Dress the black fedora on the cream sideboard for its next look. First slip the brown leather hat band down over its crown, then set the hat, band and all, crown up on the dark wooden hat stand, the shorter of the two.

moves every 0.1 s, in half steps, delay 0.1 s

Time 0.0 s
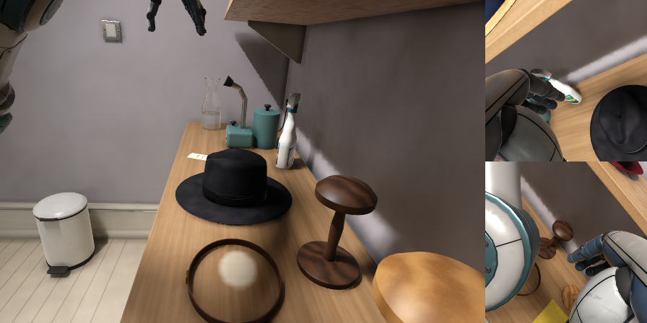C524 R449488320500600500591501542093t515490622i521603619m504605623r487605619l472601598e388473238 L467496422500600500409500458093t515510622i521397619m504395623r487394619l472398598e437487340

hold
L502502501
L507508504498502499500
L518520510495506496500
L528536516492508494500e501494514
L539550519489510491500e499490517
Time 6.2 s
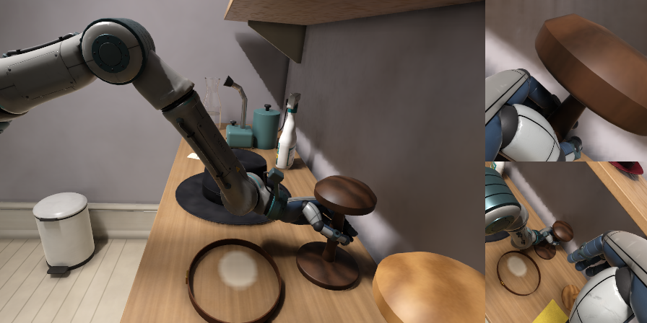C524 R449488320500600500591501542093t515490622i521603619m504605623r487605619l472601598e388473238 L560583357566531432428500431010t515464621i521439622m504439623r488439620l473438608e455506367

Lt500501500l499497500
L499500502t500499500l500499500
L489500501l500501500
L479500500
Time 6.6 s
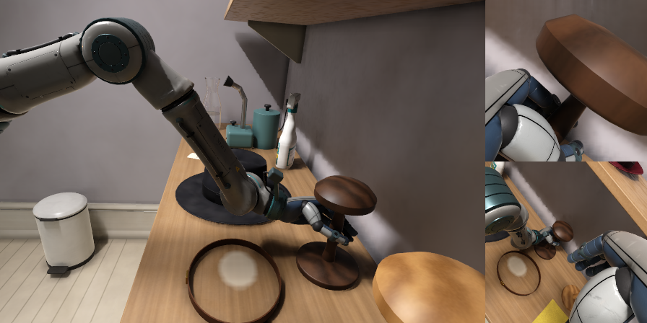C524 R449488320499600500591501542093t515490622i521603619m504605623r487605619l472601598e388473238 L559583358566531432428500431013t515466622i522438623m504439623r488438620l472436608e454506367

L472498500i499501500
L467500501i499502500
L470500501
L477500499
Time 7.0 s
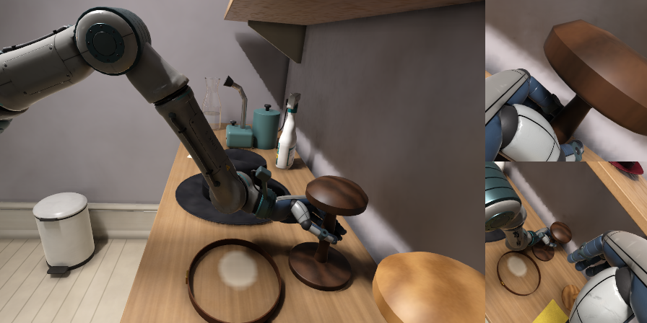C524 R449488320499600500591501542093t515490622i521603619m504605623r487605619l472601598e388473238 L552583358566531432428500431013t515466622i521438623m504439623r488438620l472437608e453502366

L487500500i500503500
hold
hold
Lt500506500i500496500m500494500r500494500l500494500
Lt500518500i500482500m500482500r500487500l500483499
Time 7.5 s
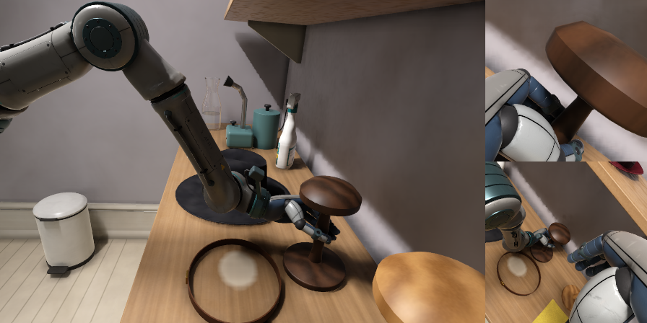C524 R449488320499600500591501542093t515490622i521603619m504605623r487605619l472601598e388473238 L551583358566531432428500431012t515466622i521439622m504439623r488438620l472437608e452501366

Lt500519500i500479500m500482500r500482500l500485499
Lm500487500l500489498
Li500495499l500494499
hold
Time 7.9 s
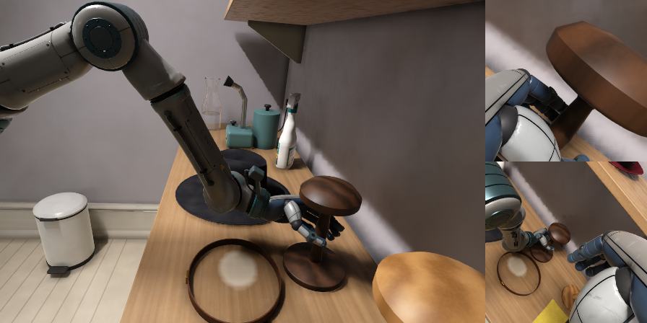C524 R449488320500600500591501542093t515490622i521603619m504605623r487605619l472601598e388473238 L551583358566531432428500431049t515484622i521419623m504420623r488421620l472421607e452501366

hold
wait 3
L499500502
L487500512
L474498525
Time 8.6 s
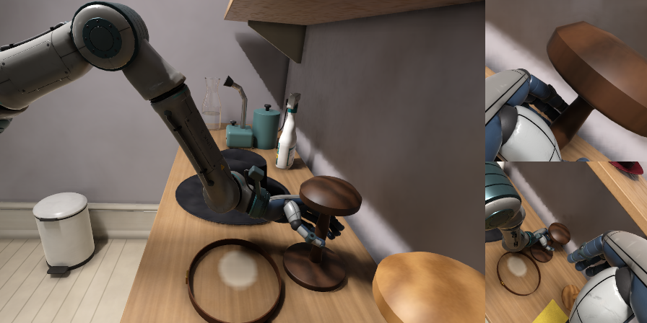C524 R449488320499600500591501542093t515490622i521603619m504605623r487605619l472601598e388473238 L550583359566531432428500431052t515486622i521419623m504419623r488419620l472417606e452501367

L466496534
L461494537
L452492538e486478514
L447490539
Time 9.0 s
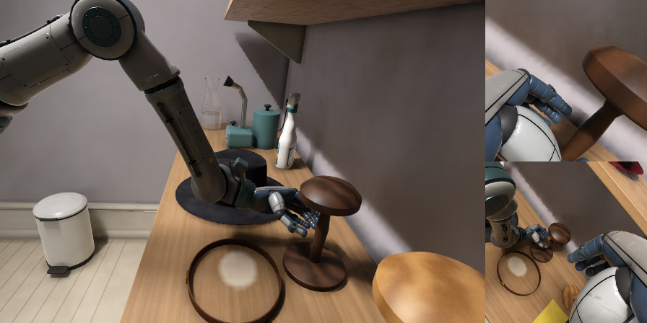C524 R449488320499600500591501542093t515490622i521603619m504605623r487605619l472601598e388473238 L542582366566531432428500430052t515486622i521419623m504419623r488419620l472417606e450498370

L454490532
L465492526
L480496514
hold
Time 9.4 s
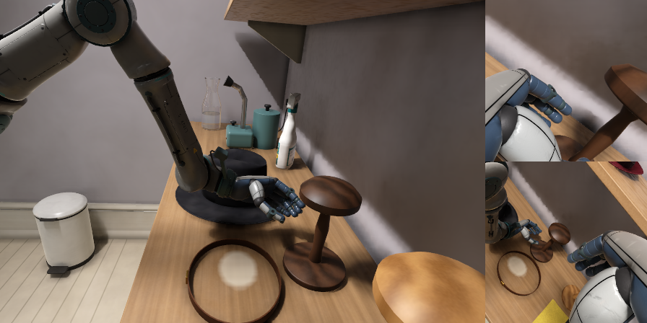C524 R448488320500600500591501542093t515490622i521603619m504605623r487605619l472601598e388473238 L533580373566531432428500430052t515486622i521419623m504419623r488419620l472417606e447493373

hold
hold
Lt502485500i500497500m500513499r500514500l500513502
Lt504470498m499510502r498513500l499517502
Lt504468496i500497500m500519494r500519496l499518501
